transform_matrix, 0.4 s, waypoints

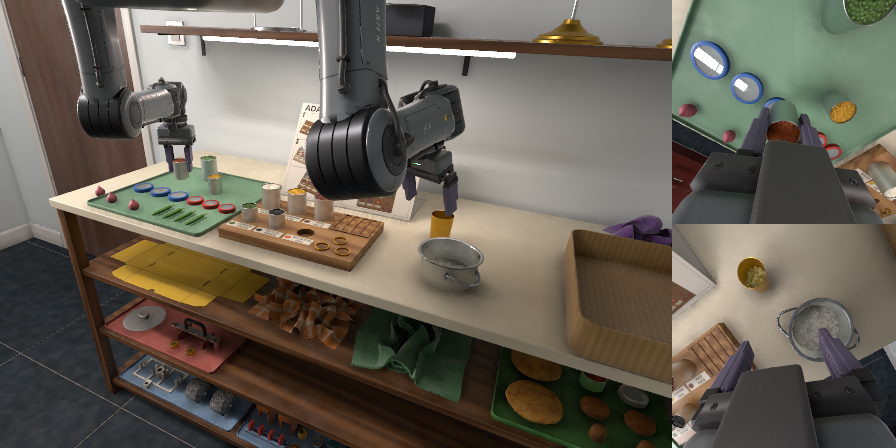R 315 -337 958, 32 -13 -94, -39 -92 0, 94. L 358 420 893, 0 1 -100, 51 -86 -1, 41. Base. Camera -516 -498 1289, 82 38 -43, 43 -90 3
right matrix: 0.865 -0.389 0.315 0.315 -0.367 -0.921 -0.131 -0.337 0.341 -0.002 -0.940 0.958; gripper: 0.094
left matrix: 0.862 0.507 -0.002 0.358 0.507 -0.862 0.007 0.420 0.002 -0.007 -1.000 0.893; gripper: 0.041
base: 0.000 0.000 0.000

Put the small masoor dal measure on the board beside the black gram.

right matrix: 0.865 -0.389 0.316 0.315 -0.367 -0.921 -0.130 -0.337 0.342 -0.003 -0.940 0.958
left matrix: 0.862 0.506 -0.003 0.334 0.506 -0.862 0.002 0.281 -0.002 -0.003 -1.000 0.902; gripper: 0.032
